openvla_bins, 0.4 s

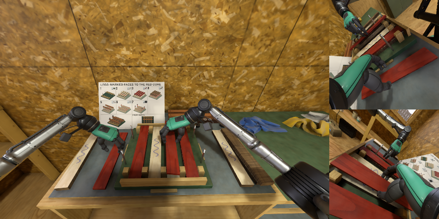R 29 145 518, -18 85 50, -98 -14 -11, 41, tips 15 17 125, 24 74 125, 6 74 125, -10 42 56, -22 42 51. L -249 194 530, 0 86 52, -100 0 -1, 45, tips 16 -18 124, 24 -79 125, 6 -78 125, -10 -40 65, -21 -39 59. Base. Head 0 26. Camera 871, 0 -85 -52

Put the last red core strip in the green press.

132 133 132 131 134 117 70 128 128 128 128 128 128 128 128 128 128 128 128 128 128 128 128 142 136 128 128 128 138 128 130 128 128 127 128 128 127 128 129 128 129 128 128 128 128 128 128 128 128
